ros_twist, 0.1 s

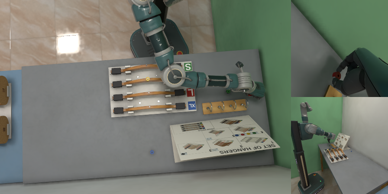R 602 189 834, 24 -8 -97, 31 95 0, 6, tips 15 33 124, 16 64 125, 7 44 66, -10 42 59, -21 41 53. Base. Camera 540 -373 2119, -12 5 -99, 44 90 -1

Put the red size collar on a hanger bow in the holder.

twist: {linear: {x: -0.094, y: -0.209, z: 0.069}, angular: {x: 0.01, y: 0.00, z: 0.44}}
gripper: {position: 0.000}
thumb: {thumb_x: -0.006, thumb_y: 0.015, thumb_z: -0.002}
index: {index_x: 0.003, index_y: -0.013, index_z: -0.001}
middle: {middle_x: 0.000, middle_y: 0.000, middle_z: 0.000}
ring: {ring_x: 0.000, ring_y: 0.000, ring_z: 0.000}
little: {little_x: 0.000, little_y: 0.000, little_z: 0.000}
cmd_vel: {linear: {x: 0.000, y: 0.000}, angular: {z: 0.00}}
